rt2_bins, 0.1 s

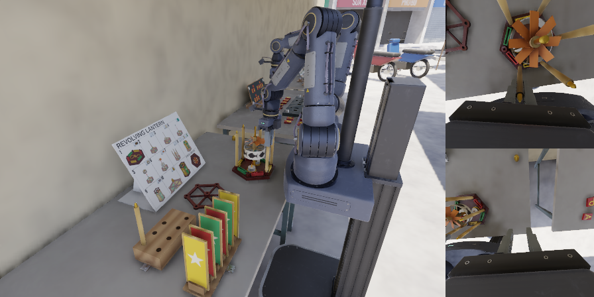R 340 -351 1148, 0 0 -100, 0 -100 0, 28. L 272 -15 997, 1 1 -100, -27 -96 -1, 13. Base. Camera 8 988 1460, 40 -81 -43, -90 -43 -2

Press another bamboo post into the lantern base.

0 128 128 128 128 128 128 191 128 129 126 128 128 128 255 128 128 128
